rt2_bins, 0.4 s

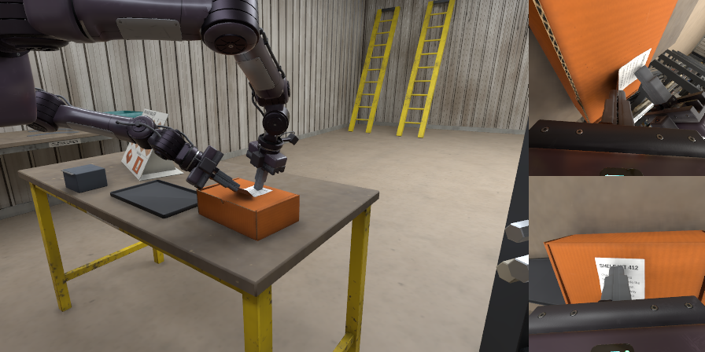R 525 -401 894, 13 32 -94, -36 -87 -35, 0. L 457 -357 907, 36 -72 -60, 65 -26 71, 0. Base. Camera -288 -755 1181, 89 37 -28, 38 -93 -2

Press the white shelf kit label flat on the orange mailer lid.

0 128 128 128 128 128 128 255 129 128 131 128 128 128 220 128 128 128
